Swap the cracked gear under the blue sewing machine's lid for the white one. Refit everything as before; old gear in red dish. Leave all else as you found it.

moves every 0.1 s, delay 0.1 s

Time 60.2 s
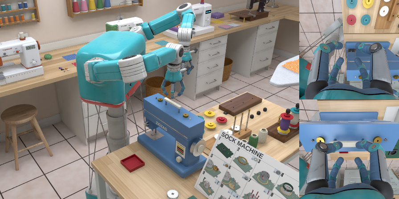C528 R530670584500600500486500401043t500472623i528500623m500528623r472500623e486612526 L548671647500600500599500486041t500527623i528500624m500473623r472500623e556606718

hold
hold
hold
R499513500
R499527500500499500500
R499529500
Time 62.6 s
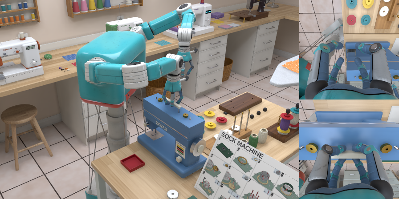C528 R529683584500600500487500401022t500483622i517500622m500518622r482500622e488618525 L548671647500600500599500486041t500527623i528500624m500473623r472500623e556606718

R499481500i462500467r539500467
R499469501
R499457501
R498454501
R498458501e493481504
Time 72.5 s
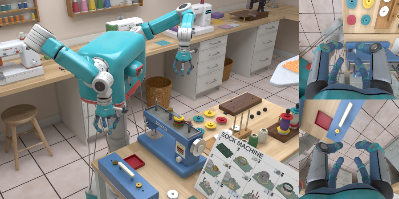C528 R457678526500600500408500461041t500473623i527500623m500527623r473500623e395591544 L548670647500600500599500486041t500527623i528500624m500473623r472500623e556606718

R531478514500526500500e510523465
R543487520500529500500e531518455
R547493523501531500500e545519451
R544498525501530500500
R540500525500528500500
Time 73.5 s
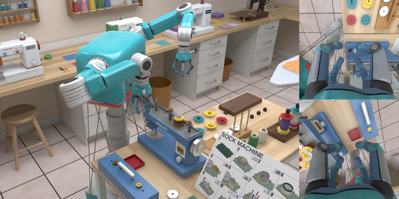C528 R496669549500600500420500560041t500473623i527500623m500527623r473500623e439628506 L548671647500600500599500486041t500527623i528500624m500473623r472500623e556606718

R535506540501533500500
R534508542500533499500e560507519
R533510543500532499500e553497523
R531515542501532500500e548498526
R528521539501532500500
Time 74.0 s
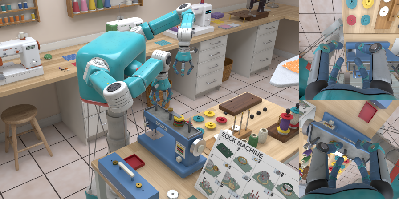C528 R516673571500600500468500595041t500473623i527500623m500527623r473500623e475634513 L548671647500600500599500486041t500527623i528500624m500473623r472500623e556606718

R522523533501528499500
R514521523500521499500
R507514513500513499500
R502505505500506500500
R499500501
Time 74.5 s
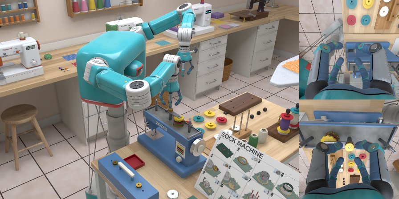C528 R527685586500600500512500599041t500473623i527500623m500527623r473500623e491639524 L548671647500600500599500486041t500527623i528500624m500473623r472500623e556606718

hold
hold
R499507500501499499500
R499516500
R499517500
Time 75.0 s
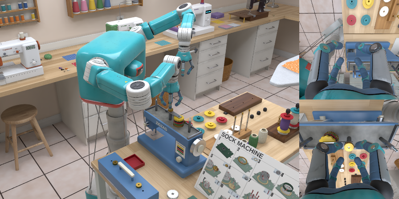C528 R527686586500600500513500599041t500473623i527500623m500527623r473500623e491640524 L548671647500600500599500486041t500527623i528500624m500473623r472500623e556606718

R499512500
R499506501
hold
hold
hold
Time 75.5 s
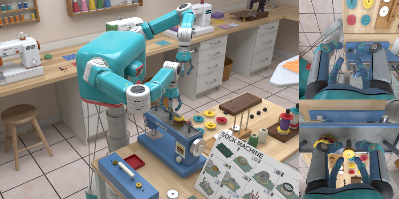C528 R527692586500600501513499599041t500473623i527500623m500527623r473500623e491643523 L548671647500600500599500486041t500527623i528500624m500473623r472500623e556606718

Rt500505500i495500500m500496501r504500501
hold
Rt500505500i494500500m500496500r505500500
Rt500505500i494500500m500494500r506500500
Rt500505500i494500500m500494500r506500500
Rt500505500i494500500m500495500r506500500
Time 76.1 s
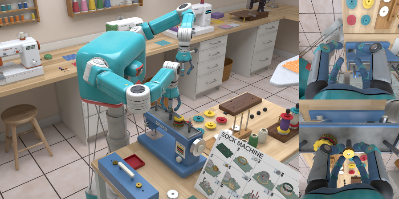C528 R527692586500600501513499599028t500480623i521500624m500521623r479500624e491643523 L548671647500600500599500486041t500527623i528500624m500473623r472500623e556606718

Rt500505500i494500500m500494500r506500500
Rt500500499i494500500m500494500r501500500
Rt500502499i497500498m500497499r504500498
Rt500511495i485500492m500486493r516500492
Rt500519490i475500484m500476485r527500484
Rt500523486i469500477m500470478r533500477
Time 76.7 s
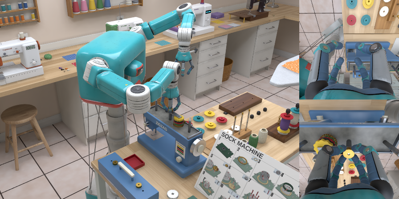C528 R527692586500600501513499599020t500483623i516500623m500517624r482500624e491643523 L548671647500600500599500486041t500527623i528500624m500473623r472500623e556606718

R499498500500491500500i469500478r532500478
R499498500500475500500
R499498500500461499500i470500479
R499498500499451499500
R500498500499446500500
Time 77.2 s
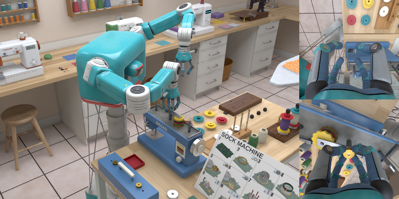C528 R527692586501600501470499595019t500484623i515500623m500516623r483500623e490643523 L548671647500600500599500486041t500527623i528500624m500473623r472500623e556606718

R500498501499444500500
R499498501500444499500
R499498501500443499500
R499498501499444500500
R499498501499444500500
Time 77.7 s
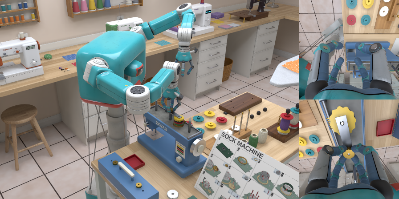C528 R527692586501600501405500531019t500484623i516500623m500516623r483500623e490644523 L548671647500600500599500486041t500527623i528500624m500473623r472500623e556606718

R499498501500444499500
R499498501500444499500
R499498501499444499500
R499498501499444500500
R499498501499444500500
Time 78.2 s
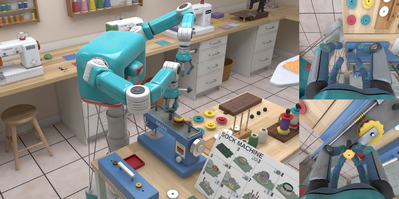C528 R528692586501600501426501433019t500484623i516500623m500516623r483500623e490644523 L548671647500600500599500486041t500527623i528500624m500473623r472500623e556606718

R499498501499444499500
R498498501500444499500
R498498501500444500500
R498498501499443500500
R498498501499443499500e500496500
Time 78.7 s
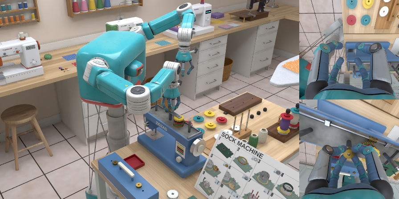C528 R528692586500600501532501405019t500484623i516500623m500516623r483500623e490644523 L548671647500600500599500486041t500527623i528500624m500473623r472500623e556606718

R498498500499444499500
R498498500499445500500
R499498500499444500500
R499498500500444500500
R499498500500444500500
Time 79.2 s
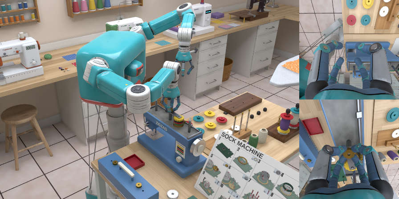C528 R528692586500600501598500481019t500484623i516500623m500516623r483500623e491643523 L548671647500600500599500486041t500527623i528500624m500473623r472500623e556606718

R499498500499444499500
R499498500499444499500
R499498500499444500500
R499499500499457500500
R499499500500479500500
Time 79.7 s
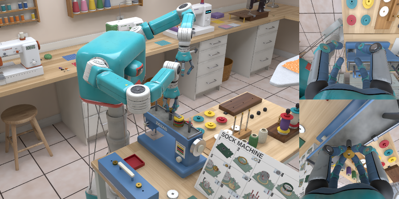C528 R527692586500600500567500574019t500484623i516500623m500516623r483500623e491643523 L548671647500600500599500486041t500527623i528500624m500473623r472500623e556606718

hold
hold
R499498500500501500500t500517491i476499486m500477486r525499485
R499498500500504500500t500506497i491500496m500491496r509500496
R499499500500513500500t500499500i501500500m500501500r499500500
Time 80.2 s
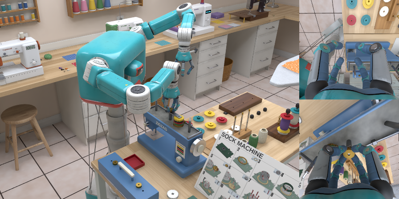C528 R527692586500600501559500580019t500484623i516500623m500516623r483500623e491643523 L548671647500600500599500486041t500527623i528500624m500473623r472500623e556606718

R499499500500524500500t500498500i502500500m500502500r498500500
R499498500500538500500t500497500i503500500m500503500r497500500
R499498500501551500500t500496500i503500500m500503500r497500500
R499498501501556500500t500496500i505500500m500504500r496500500
R499498501501557500500
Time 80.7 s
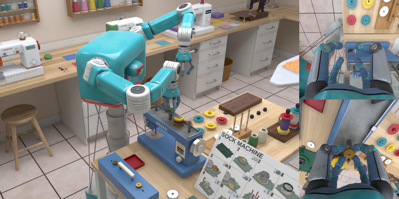C528 R527692586500600501597500526028t500479623i520500624m500520623r479500624e491644523 L548671647500600500599500486041t500527623i528500624m500473623r472500623e556606718

R499498500500558500500
R499499500500558500500e501497501
R499499500501557500500
R499498500501557500500
R499498500501558500500
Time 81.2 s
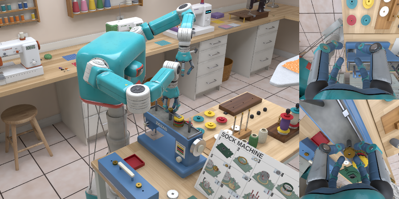C528 R527692586501600501569500427033t500477623i524500624m500523623r477500624e491643523 L548671647500600500599500486041t500527623i528500624m500473623r472500623e556606718

R499499501501558500500
R500499501501558500500
R500499500501557501500
R499499500500557501500
R499499500500557500500
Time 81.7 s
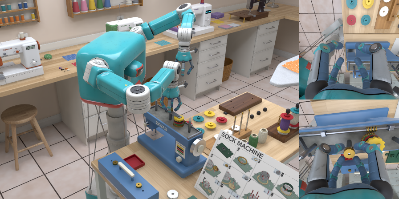C528 R528692586500600501467501405033t500477623i524500624m500523623r477500624e490643523 L548671647500600500599500486041t500527623i528500624m500473623r472500623e556606718

R499498501500557500500
R499498500501558500500
R499499500501558500500e499498499
R499499500501558500500
R499498501500558500500
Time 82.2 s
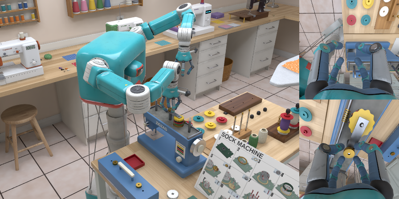C528 R527692586501600501401501485033t500477623i524500624m500523623r477500624e490643523 L548670647500600500599500486041t500527623i528500624m500473623r472500623e556606718

R499499501500557501500
R499499500501557501500
R499499500501558500500
R499499500500558500500
R499500501500554500500
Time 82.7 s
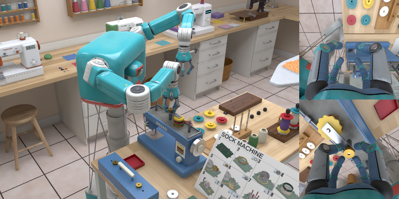C528 R527692586501600501440500580033t500477623i524500624m500523623r477500624e490643523 L548671647500600500599500486041t500527623i528500624m500473623r472500623e556606718

R499500501500533500500
R499499500501511500500
hold
R499498500500500500500
hold
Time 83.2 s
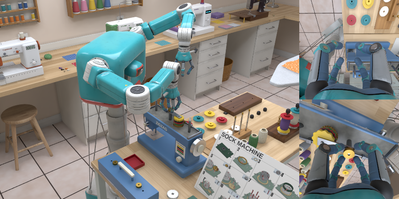C528 R527692586501600501477499597033t500477623i524500624m500523623r477500624e490644523 L548671647500600500599500486041t500527623i528500624m500473623r472500623e556606718

Rt500504500i495500499m500495499r505500499
Rt500505500i494500499r506500499
R499499500500499500500t500505500i494500500m500495500r506500500
R499499501500497500500t500505500i495500500m500495500r505500500
R499499501500493500500t500501500i495500500m500496500r500500499
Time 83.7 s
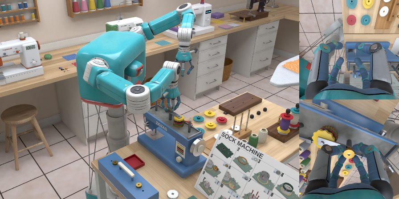C528 R527692586500600501476499597024t500482623i518500623m500519623r481500624e490643523 L548671647500600500599500486041t500527623i528500624m500473623r472500623e556606718

R499499501500480500500t500501499i498500499m500499499r502500499
R499499500499466500500t500506497i491500496m500492496r510500496e501497501
R500499500499455499500t500511495i486500493m500487493r516500493 Le499497500
R500498500500448499500
R499498500500445500500i486500493
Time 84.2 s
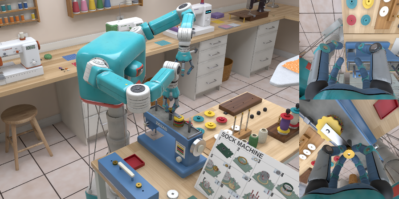C528 R527692586501600501427500568021t500483623i517500623m500517622r483500623e491643523 L548670647500600500599500486041t500527623i528500624m500473623r472500623e556606718

R499498501499444500500
R499498501499444499500
R499498501500443499500
R499498501500443500500t500511495i485500492m500486493r516500492
R499498501499444500500t500510495i486500493m500488494r514500493
